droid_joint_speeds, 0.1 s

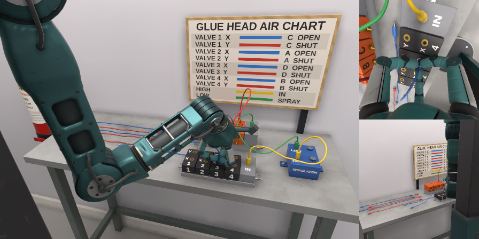R joints 41 -2 113 25 -68 152, 398 -199 57, 18 0 -98, -96 22 -17, 7, tips 0 -11 135, 10 6 135, -11 7 136. Torso joints 766. Base. Camera -189 -326 534, 80 35 -48, 37 -93 -5

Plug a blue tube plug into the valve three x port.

[-0.02, 0.00, -0.10, 0.00, 0.09, -0.03, 1.00, 0.000, 0.000, 0.000, 0.000, 0.000, 0.000, 0.000, 0.000, 0.000, -0.001, 0.000, 0.000, 0.00]
